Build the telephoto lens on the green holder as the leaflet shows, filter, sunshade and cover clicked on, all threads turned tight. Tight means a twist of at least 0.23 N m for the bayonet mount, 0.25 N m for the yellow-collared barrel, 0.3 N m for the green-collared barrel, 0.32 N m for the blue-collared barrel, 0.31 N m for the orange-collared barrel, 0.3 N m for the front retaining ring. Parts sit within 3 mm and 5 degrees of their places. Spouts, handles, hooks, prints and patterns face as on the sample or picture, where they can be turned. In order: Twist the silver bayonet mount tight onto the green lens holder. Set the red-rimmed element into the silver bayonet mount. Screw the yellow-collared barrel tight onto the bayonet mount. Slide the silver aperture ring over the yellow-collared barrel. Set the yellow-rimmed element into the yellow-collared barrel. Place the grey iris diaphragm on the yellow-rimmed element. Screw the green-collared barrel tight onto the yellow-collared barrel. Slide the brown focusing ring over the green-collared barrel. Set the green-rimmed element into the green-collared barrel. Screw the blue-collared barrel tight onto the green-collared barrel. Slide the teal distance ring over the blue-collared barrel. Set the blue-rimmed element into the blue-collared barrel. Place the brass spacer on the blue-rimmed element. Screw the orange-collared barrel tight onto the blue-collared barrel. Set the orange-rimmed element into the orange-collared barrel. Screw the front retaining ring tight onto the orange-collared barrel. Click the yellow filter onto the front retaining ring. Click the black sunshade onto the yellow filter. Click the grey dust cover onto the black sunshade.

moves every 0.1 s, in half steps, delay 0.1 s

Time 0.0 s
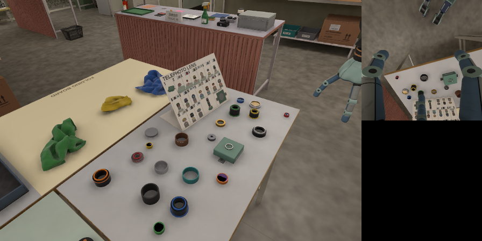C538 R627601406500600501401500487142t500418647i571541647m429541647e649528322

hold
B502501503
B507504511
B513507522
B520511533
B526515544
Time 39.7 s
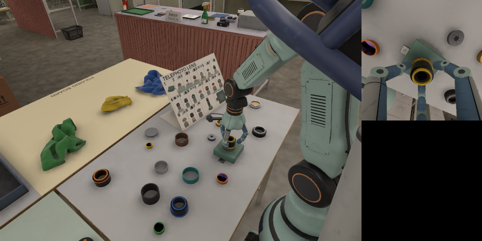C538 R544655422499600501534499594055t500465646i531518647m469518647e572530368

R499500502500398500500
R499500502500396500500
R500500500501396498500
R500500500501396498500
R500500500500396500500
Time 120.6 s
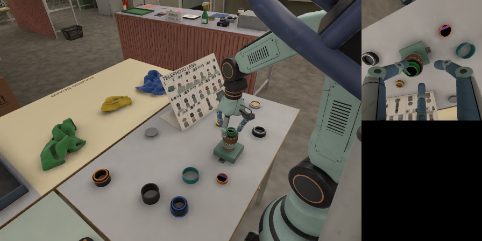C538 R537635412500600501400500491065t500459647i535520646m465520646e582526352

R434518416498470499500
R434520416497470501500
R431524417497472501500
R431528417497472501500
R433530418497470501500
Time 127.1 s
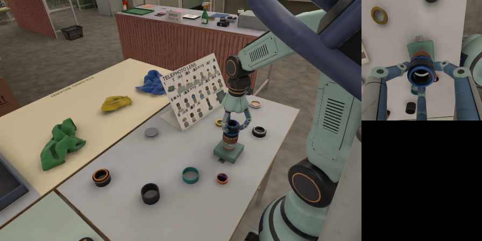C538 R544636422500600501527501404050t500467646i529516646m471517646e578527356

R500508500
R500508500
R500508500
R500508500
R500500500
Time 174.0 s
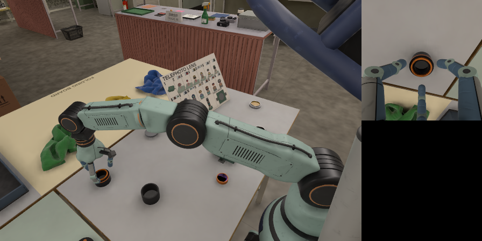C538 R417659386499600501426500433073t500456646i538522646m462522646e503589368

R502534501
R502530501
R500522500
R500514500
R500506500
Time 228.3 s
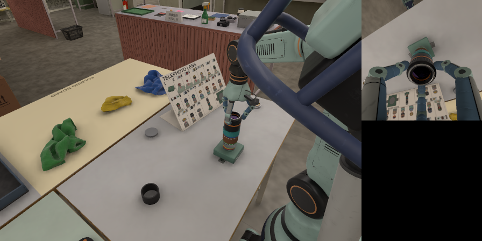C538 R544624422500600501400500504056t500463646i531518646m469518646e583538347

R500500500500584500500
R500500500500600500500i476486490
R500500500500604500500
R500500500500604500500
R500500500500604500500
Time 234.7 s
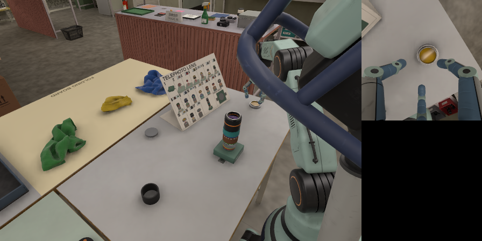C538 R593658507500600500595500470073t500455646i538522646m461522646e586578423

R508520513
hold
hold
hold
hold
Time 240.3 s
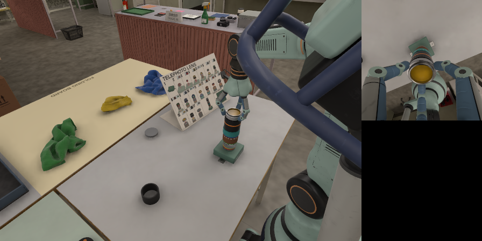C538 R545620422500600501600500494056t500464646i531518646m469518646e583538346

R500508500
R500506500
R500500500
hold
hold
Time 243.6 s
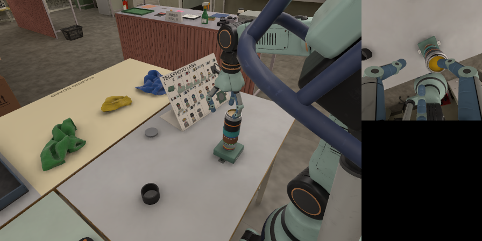C538 R534611414500600501600500500074t500455647i539522646m461522647e586538345

R415542441497492501500
R416546444499492502500
R420546445499492502500
R420548443499492502500
R420550445499492502500
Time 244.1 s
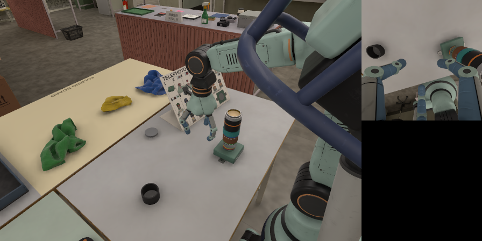C538 R509624397500600501600500508074t500455647i539522646m461522647e581539354

R418554444497492501500
R420554445497492501500
R419556447499492502500
R421556447499492502500
R421558447499492502500
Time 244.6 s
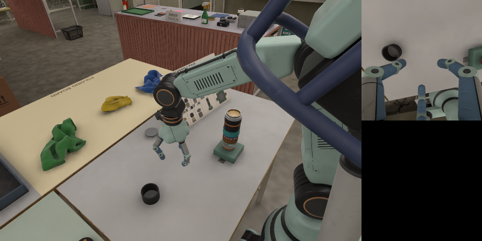C538 R486638382500600501599499516074t500455647i539522646m461522647e564543360

R423560448499492502500
R430560453499492502500
R438556458499492502500
R453550469499492502500
R471540479499492502500
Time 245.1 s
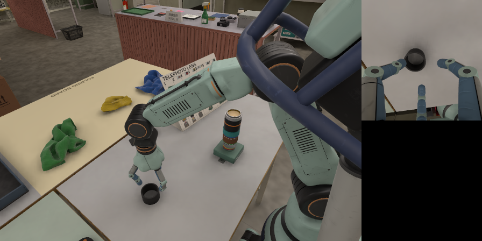C538 R470652370500600501597499523074t500455647i539522646m461522647e548549360

R486522491
R496508499499498502500
hold
hold
R500516500
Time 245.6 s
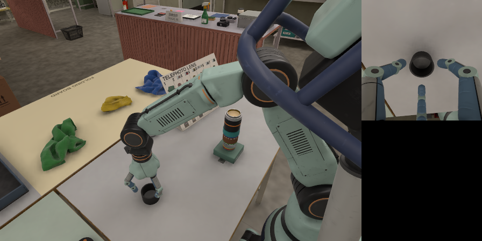C538 R467657368499600501596500526074t500455647i539522646m461522647e543552360

R500532500
R500538500
R500534500
R502528501
R500522500
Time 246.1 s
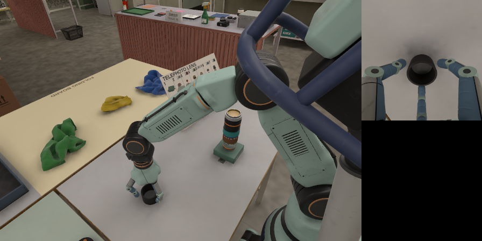C538 R467665368499600501596500526074t500455647i539522646m461522647e540554360

R500514500
hold
R500502500
Rt500506500i495497500m505497500
Rt500502500i498499500m502499500
Rt500509498i489494498m511494498
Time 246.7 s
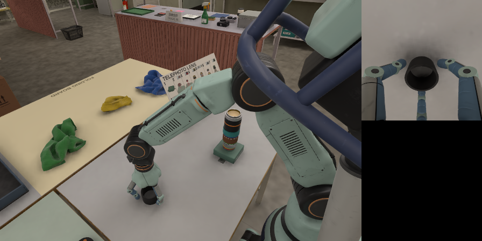C538 R467667368499600501596501526069t500458647i537521646m463521647e539555361

R500500500500502500500t500505500i496498500m504498500
Ri496498500m504498500
Rt500503500i496497500m505497500
Rt500511497i485491496m515491496
Rt500518494i477486491m523486491
Rt500519494i475486490m524486490
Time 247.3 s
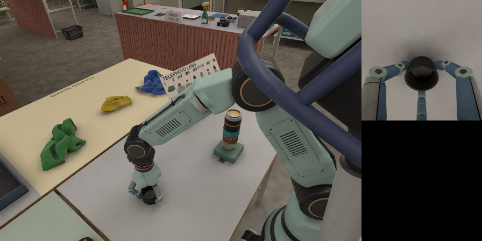C538 R467667368499600501597501525058t500463646i532518646m468518646e539555361

R502496501
R508476507
R521452513
R538432526i477486490
R552422535
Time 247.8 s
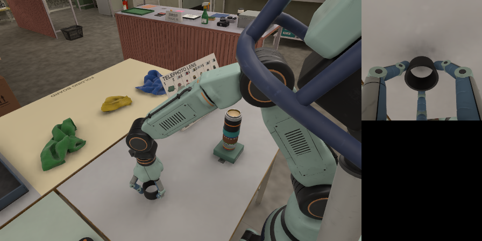C538 R470660370499600501597501525057t500463646i531518646m469518646e542553361

R558420539
R560422540499498497500
R562424542
R565426546501498498500
R567430546
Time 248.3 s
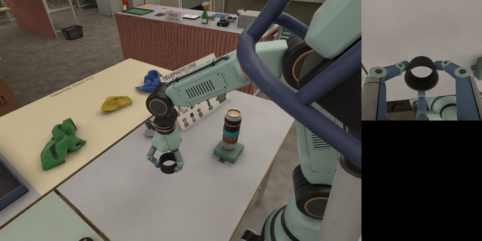C538 R486639382499600500596501526057t500463646i531518646m469518646e563543360

R568432547
R570434549
R572438550
R575444553
R579452555501498498500
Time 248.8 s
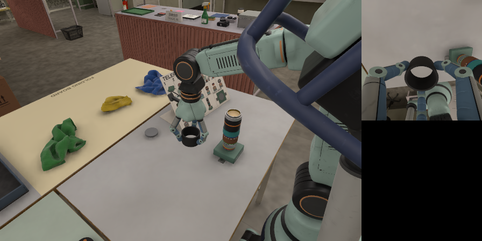C538 R506621395499600500596501527057t500463646i531518646m469518646e580539355

R580460557
R581468560
R585476561
R585482561
R582490558
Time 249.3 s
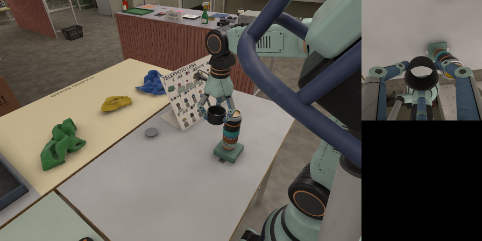C538 R531611412499600500596501528057t500463646i531518646m469518646e586538346

R575498553501498498500
R556508540
R539514528
R518512515
hold
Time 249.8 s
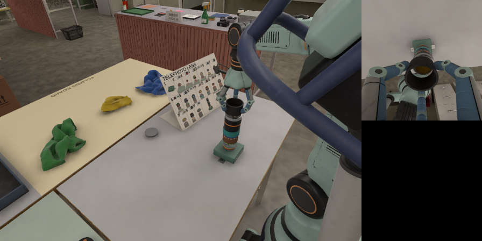C538 R545612422500600500596500528057t500463646i531518646m469518646e584538345

R500500500
hold
hold
R499506502
R499510502
R500510500
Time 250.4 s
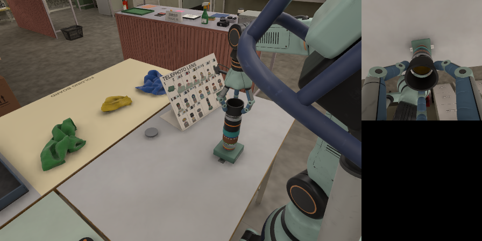C538 R545613422500600501596500528057t500463646i531518646m469518646e584538345

R500510500
R500510500
R500510500
hold
R500500500
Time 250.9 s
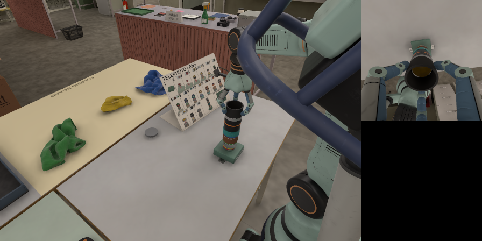C538 R545615422500600501596500529057t500463646i531518646m469518646e583538345

hold
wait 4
R500508500t500521493i475485489m526486489
R500514500t500522492i473483488m528485487
R500520500500500500500t500523492
R500524500
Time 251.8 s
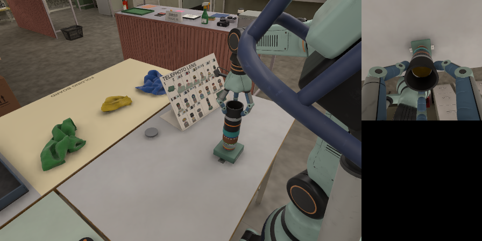C538 R545615422500600501596500528056t500463646i531518645m469518645e583538345

R500526500i472484488m527484488
R500530500
R500530500
R500530500
R499524502
R499516502t500517495i478487493m521488493
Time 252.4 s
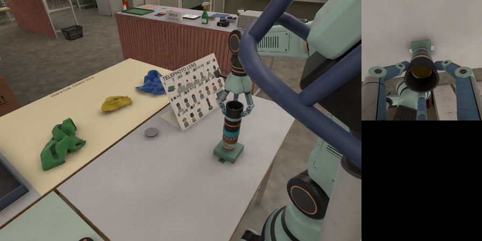C538 R545616422499600502596500528056t500464645i531518645m469518645e584538345

R500510500t500506499i492495499m508496499
R500506500t500499500i501500500m499500500
R500500500t500497500i502501500m498501500
R500496500t500495500i504502500m497502500
R500496500t500493501i506503501m494504501
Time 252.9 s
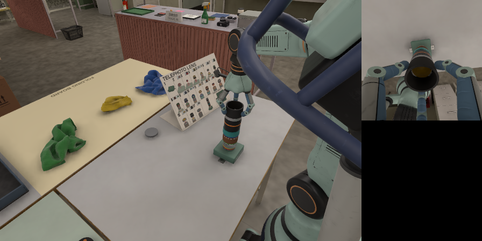C538 R545615422500600501596500528061t500461646i534520645m467519645e583538345

Ri506503501m494504501
Ri504502501m495502501
hold
R500494500
R500472500
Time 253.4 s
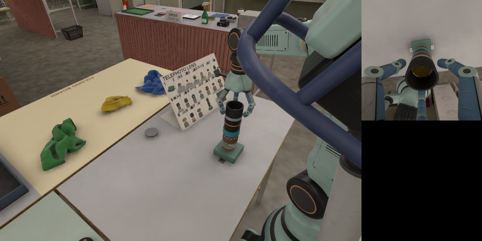C538 R545615422500600501596500528074t500455647i539522647m461522646e583538345

R497448501
R487440506
R471448511
R442476522
R417504531
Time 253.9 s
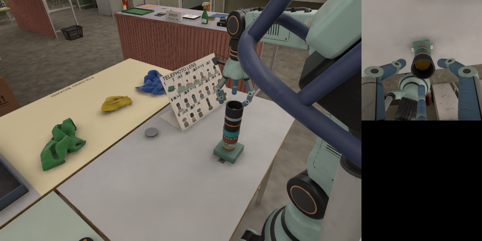C538 R540602424500600501596500528075t500455647i539523647m461522646e582538349

R407526536
R405538535
R406546533
R408552534
R411556533
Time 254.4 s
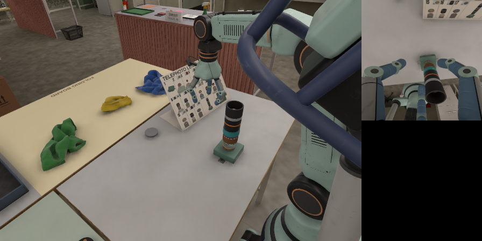C538 R515611433501600500596499528075t500455647i539523647m461522646e568543368

R411558533
R413560531
R417564531
R417568531
R419570531
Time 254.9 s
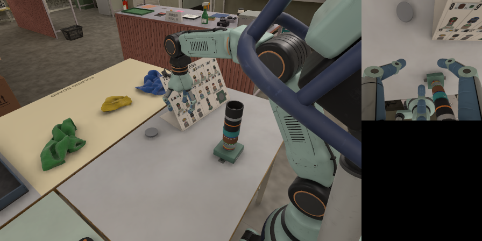C538 R493625441501600500596499528075t500455647i539523647m461522646e554552380

R422572530
R423572528
R424574529
R426576530
R431574527
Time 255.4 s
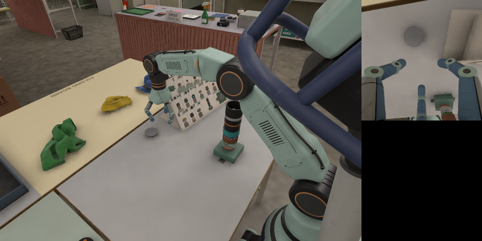C538 R471645448501600500596499528075t500455647i539523647m461522646e536570392

R441570524
R458556517
R473544512
R487524506
hold
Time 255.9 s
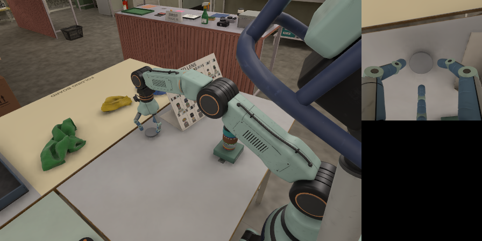C538 R457662454500600500596500528075t500455647i539523647m461522646e524591399

R500500500
hold
R500502500
R500512500
R500524500
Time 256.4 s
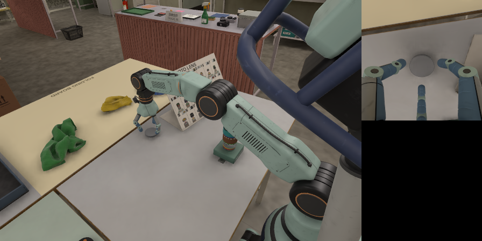C538 R457663454500600501596500528075t500455647i539523647m461522646e524591399

R500528500
R500524500
R500516500
R500508500
R500504500
